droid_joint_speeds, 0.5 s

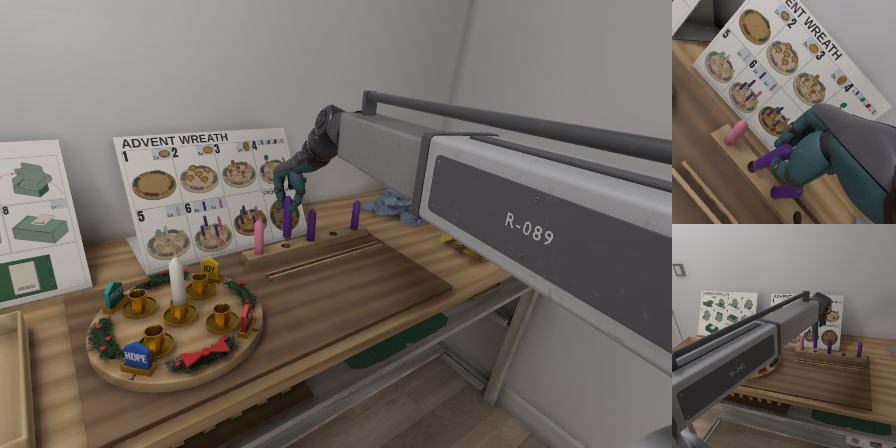R joints 12 86 235 21 -54 -37, 850 -97 143, 0 0 -100, 95 31 0, 14, tips 16 33 122, 23 61 122, 6 62 123, -8 28 66, -17 31 58. Torso joints 693. Base. Camera 126 280 493, 73 -53 -43, -54 -84 10

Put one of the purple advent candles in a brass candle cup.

[-0.08, 0.30, -0.052, -0.10, -0.26, 0.19, 1.00, -0.002, 0.003, -0.001, 0.000, 0.000, 0.000, 0.000, -0.001, -0.002, -0.001, 0.001, -0.005, 0.000, 0.000, 0.000, 0.000, 0.000, 0.000, 0.000]
